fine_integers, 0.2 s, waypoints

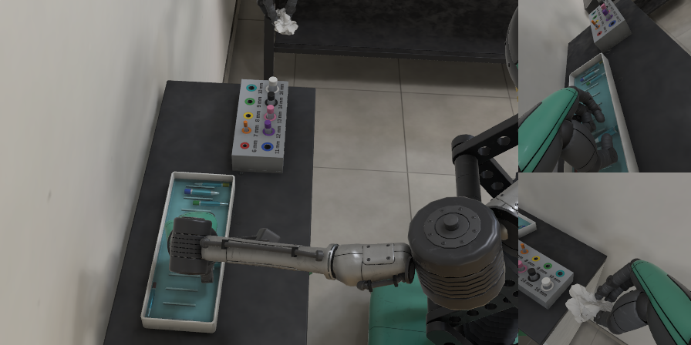R 499 -239 119, -7 36 -93, 97 23 1, 8, tips 11 29 125, 24 53 126, 5 51 128, -10 43 56, -22 42 51. L 550 278 22, 0 0 -100, -23 97 0, 9, tips 18 -30 106, 18 -64 108, 6 -44 74, -10 -40 66, -22 -40 59. Base. Camera 385 897 960, 9 -65 -75, -99 -13 0
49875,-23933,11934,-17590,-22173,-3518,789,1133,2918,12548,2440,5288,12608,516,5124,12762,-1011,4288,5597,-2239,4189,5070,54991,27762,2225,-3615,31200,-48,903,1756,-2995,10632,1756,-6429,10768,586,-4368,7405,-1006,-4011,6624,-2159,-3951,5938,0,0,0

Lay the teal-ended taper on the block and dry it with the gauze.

49873,-23934,11942,-17589,-22174,-3521,0,1599,4944,12014,2205,4466,12293,503,4041,12182,-1023,4307,5532,-2208,4192,5061,55008,27762,1988,-3207,31247,-48,931,1729,-2940,10633,1701,-6453,10798,576,-4371,7418,-1013,-4017,6641,-2140,-3950,5921,8,-2,0
